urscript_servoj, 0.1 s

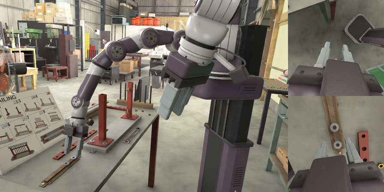R joints -7 88 12 53 41 21 -91, 550 -75 46, 15 25 -96, 86 -50 0, 46. L joints 55 -8 60 83 23 55 -129, 295 401 393, 18 -30 -94, -85 -52 1, 32. Torso joints 883. Base. Camera 453 809 527, -22 -94 -24, -97 22 5
servoj([-0.1250, 1.5388, 0.2155, 0.9279, 0.7163, 0.3593, -1.5803]) # right
rq_move(129) # right
servoj([0.9644, -0.1337, 1.0488, 1.4542, 0.3995, 0.9670, -2.2483]) # left
rq_move(168) # left
set_torso([0.883])
set_base([0.000, 0.000, 0.0000])

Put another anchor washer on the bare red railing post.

servoj([-0.1228, 1.5874, 0.2025, 0.8865, 0.7082, 0.3573, -1.5752]) # right
set_base([0.000, 0.000, 0.0005])
